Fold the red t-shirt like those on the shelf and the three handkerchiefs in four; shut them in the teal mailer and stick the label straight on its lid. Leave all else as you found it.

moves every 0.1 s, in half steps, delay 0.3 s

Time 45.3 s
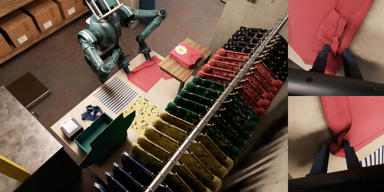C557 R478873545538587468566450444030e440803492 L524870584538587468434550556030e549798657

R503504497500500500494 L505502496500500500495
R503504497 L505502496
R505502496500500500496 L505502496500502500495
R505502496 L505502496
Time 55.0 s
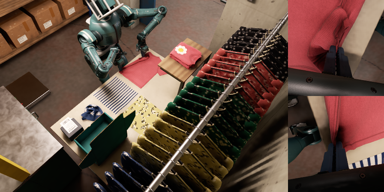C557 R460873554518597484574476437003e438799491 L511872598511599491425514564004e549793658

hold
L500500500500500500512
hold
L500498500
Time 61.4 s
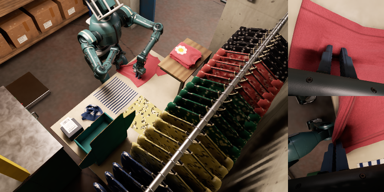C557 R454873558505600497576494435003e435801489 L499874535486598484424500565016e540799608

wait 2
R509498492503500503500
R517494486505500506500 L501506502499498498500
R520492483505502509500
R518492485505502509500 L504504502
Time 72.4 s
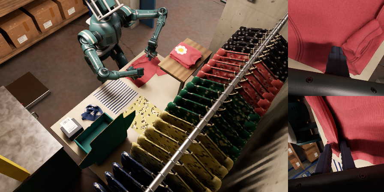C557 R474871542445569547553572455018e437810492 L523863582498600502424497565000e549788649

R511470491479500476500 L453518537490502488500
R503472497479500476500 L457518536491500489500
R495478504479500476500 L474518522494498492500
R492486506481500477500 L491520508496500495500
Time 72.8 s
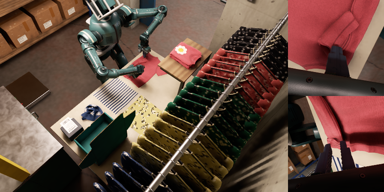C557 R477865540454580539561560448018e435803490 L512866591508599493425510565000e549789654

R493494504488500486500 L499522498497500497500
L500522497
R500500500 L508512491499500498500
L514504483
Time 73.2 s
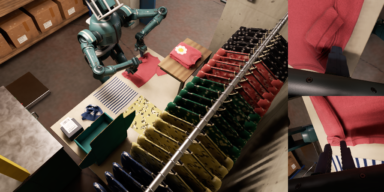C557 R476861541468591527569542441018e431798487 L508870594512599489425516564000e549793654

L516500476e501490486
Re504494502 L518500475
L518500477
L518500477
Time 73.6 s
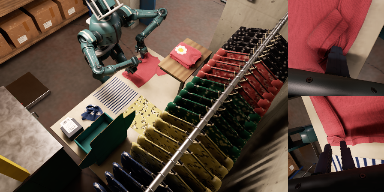C557 R476861541468591527569542441018e431798487 L511872591513598488425517564000e550793651

L518500477
L518500477
L516500479
L518500477
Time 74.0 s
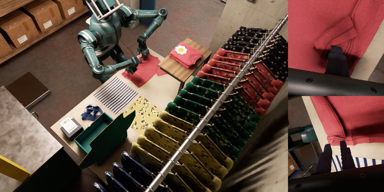C557 R476861541467591527569542441018e431797487 L514872586513598489425517564000e550793649

L518502477503500503500
L519502476505500506500
L520502478505500506500
L520502478505500506500
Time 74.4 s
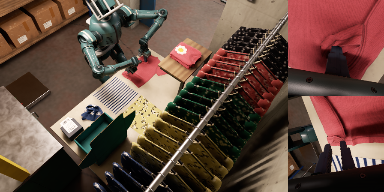C557 R476861541468591527569542441018e431797487 L518872581512599489425516564000e550792646

L520502478505500506500
L520500478506500508500
L520502478506500508500
L519502476505500506500
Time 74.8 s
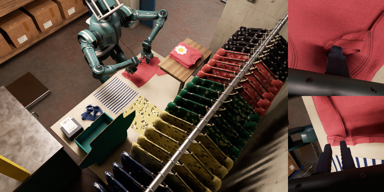C557 R476861541468591527569542441018e431797487 L523872576507600494424510565000e550792643

L520502478505500506500e499496480
L520498478505500506500
L524486479
L527476480501500502500
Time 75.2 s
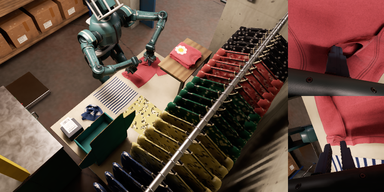C557 R476861541468591527569542441018e431797487 L527873571501600498424502565000e550792639

L533466480
L531464481
L518478490
L505494496
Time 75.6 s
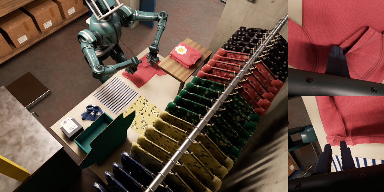C557 R476861541468591527569542441018e431797487 L533868566500600500424500565000e549791636

hold
L500500500
R505500496499500498510 L504500499500500500528
R524502479492500491500 L522500492
R546506461487500485500 L538500483
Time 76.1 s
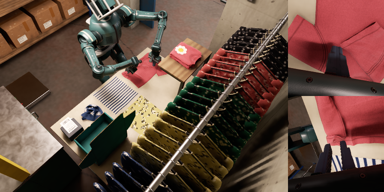C557 R476861541468591527569542441018e431797487 L535865564500600500424500565000e549790636

R557506452485500482500 L547500478
R558506451483500480500 L550500479
R558504451483500480500 L549500480e497498484
R558506454483500480500 L547500481
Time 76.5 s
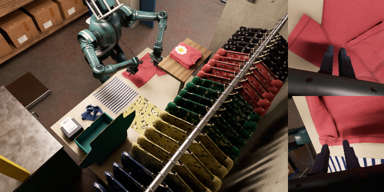C557 R483862535475594521572533439028e432795488 L541865562499600500424500565021e549790634

R550508457485500482500e510490505 L544502481500500497500
R544512463487500485500 L538506483
R534518472490500488500 L530512485
R523524481494500490500 L524518488
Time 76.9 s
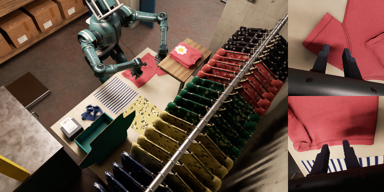C557 R495864524489599509576514436028e435794489 L552865558500600500424500565028e548791630

R520526483495500491500 L522520489
R518524485495500494500 L521516490
R514516491496500495500 L512510495
hold
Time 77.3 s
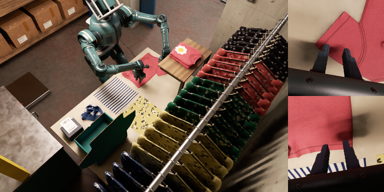C557 R502868518498600502576503436028e436796490 L558868554500600500424500565028e547794626

hold
hold
hold
hold
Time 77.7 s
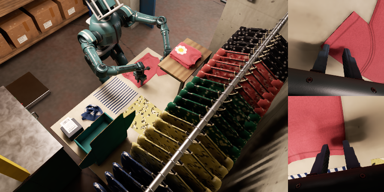C557 R504871517500600500576500436028e437797490 L560870554500600500424500565028e547795625

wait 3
R496506498 L504506499
R489520491501502502500 L513518497
R488526489 L513522497
R494516492 L506516498
R499508498 L502508499
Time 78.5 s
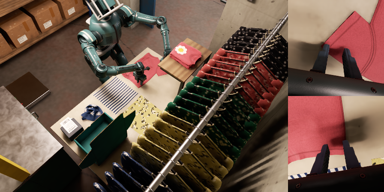C557 R503873516500600500576500435028e436798489 L562872553501600500424500565028e547796625

R500506500 L500506500
R501508502 L500506500
R501506502 L500506500
R500506500 L500508500
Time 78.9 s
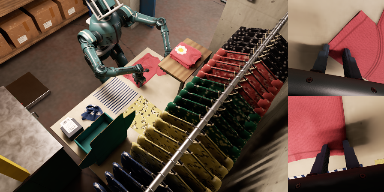C557 R502875515500600500576501435028e435799489 L562874553500600500424500565028e547798624

R500506500 L500508500
R500508500
hold
hold
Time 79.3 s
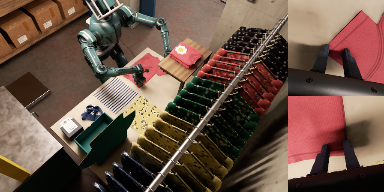C557 R502876515500600500576500435028e435800489 L562875553501600500424501565028e547798624

L500508500
R498508501500500500495 L498508501501500502495
R497506503 L497508503
R496506501500500500494 L495508504501500502491
R497508503 L494508505
R497506503498500501495 L495508507500500500496
R494506505 L495508507
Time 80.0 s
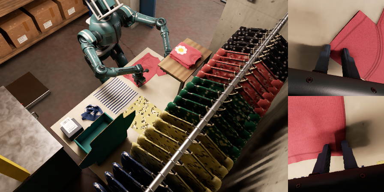C557 R502876515500600501576501435018e435800489 L562875553500600500424500565018e547798624

R494506502500500500493 L495508507501500502493
R494508502500500500494 L495508507501500502493
R494508502 L495508507
R493506504500500500495 L495508507503500500495
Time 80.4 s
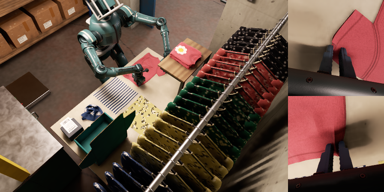C557 R501876516500600500576500435005e435800489 L561875554500600499424501565006e547798625

L494508505
R497508503
hold
hold
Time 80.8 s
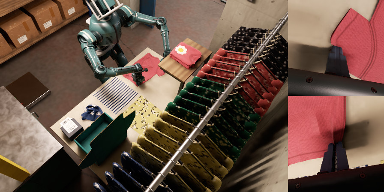C557 R500876517500600500576500435003e434800489 L560875555500600500424500565000e547798626

hold
R497506500
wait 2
L498500504501502502500
L498492504501502502520
L500486503
L497482503500500500539
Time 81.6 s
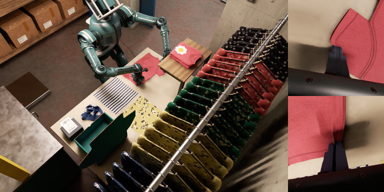C557 R500876517500600500576500435003e434800489 L560874555500600500424500565000e547798626

L496486501
L496494501
hold
L500500500
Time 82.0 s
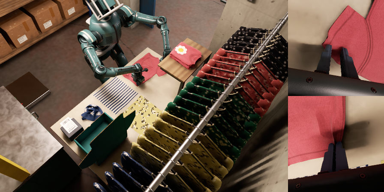C557 R500876517500600500576500435003e434800489 L559871556500600500424500565028e548796627

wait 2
L499502498
L496508498
L495514497498498501500
L496514498
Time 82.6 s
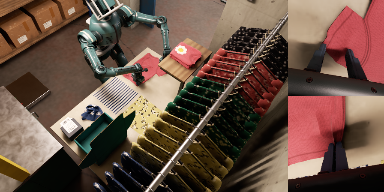C557 R500876517500600500576500435003e434800489 L559871556500600500424500565040e548796627

L499510498
L500508500
L500508500
L500508500
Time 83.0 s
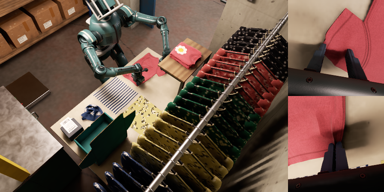C557 R500876517500600500576500435003e434800489 L558873555499600500424500565040e548797627

L500506500
L500508500
hold
hold
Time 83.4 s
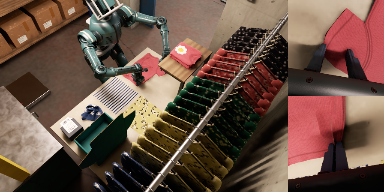C557 R500876517500600500576500435003e434800489 L558875555500600499424500565040e548798627

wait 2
L500508500502500499494
L498508501
L497508503501500502490
L497508505
L495508507500500500495
L495508507
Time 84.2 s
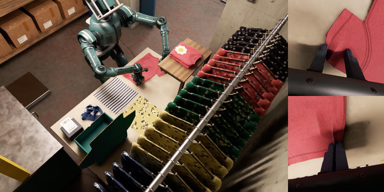C557 R500876517500600500576500435003e434800489 L558875555500600500424501565031e548798627

L497508505501500502495
L495508507
L495508507501500502495
L494508505
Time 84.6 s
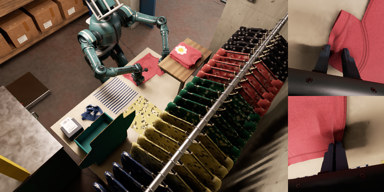C557 R500876517500600500576500435003e434800489 L557875556500600499424501565021e548798628

L495508504502500499495
L495508507
L497508505501500502495
L497508505501500502495
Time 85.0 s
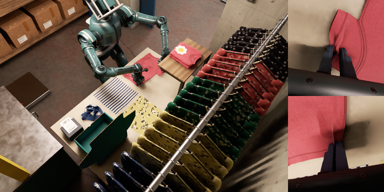C557 R500876517500600500576500435003e434800489 L556875557500600499424500564011e548798629

L497508505
L497508505
hold
L498508504501500502490
